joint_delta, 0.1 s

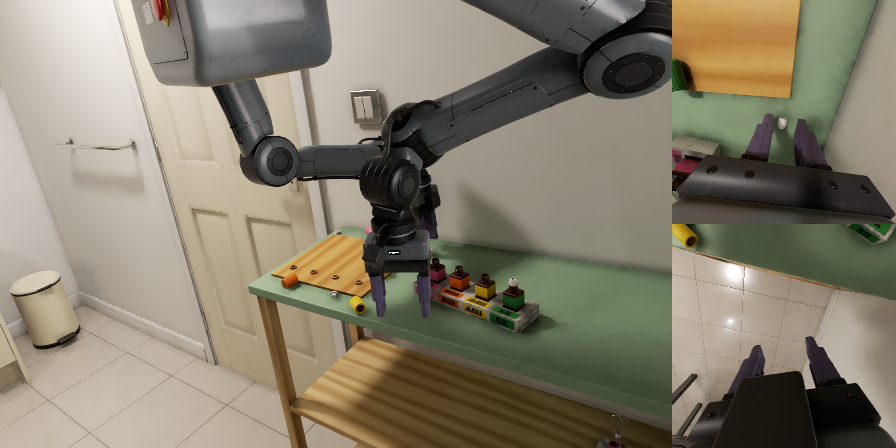R joints 61 23 -124 124 -65 -47 144, 151 -120 123, 0 0 -100, 71 -71 0, 60. L joints 5 -5 5 78 -8 -82 -70, 462 202 44, 3 -11 -99, 96 28 0, 32. Torso joints 657. Base. Camera -231 -683 538, 42 83 -36, 86 -50 -14

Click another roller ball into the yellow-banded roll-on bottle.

L503502497470511529511500 B500500500
